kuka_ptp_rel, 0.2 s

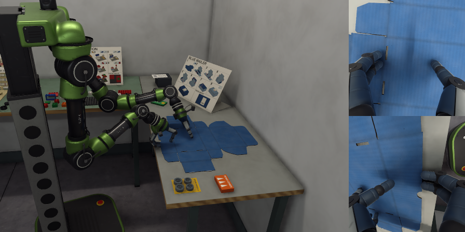R joints -20 -12 124 -31 -65 -144, 476 -153 809, 27 -7 -96, -93 25 -28, 48, tips 0 -31 130, 12 33 131, -12 33 131. L joints -24 27 80 33 -78 93, 646 -84 821, 42 -6 -90, -23 -97 -4, 100, tips 0 59 146, 12 -58 147, -12 -58 147. Torso joints 540. Base. Camera -28 -1275 1613, 39 80 -46, 91 -42 4

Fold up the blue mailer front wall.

R: PTP_REL {A1 -0.73, A2 -0.65, A3 0.85, A4 -0.39, A5 -0.64, A6 0.45}
R: GRIP(44.8)
R: SET_middle({middle_x 0.0, middle_y -0.9, middle_z 0.3})
L: PTP_REL {A1 -0.01, A2 -0.02, A3 0.06, A4 -0.02, A5 -0.02, A6 0.03}
L: GRIP(99.1)
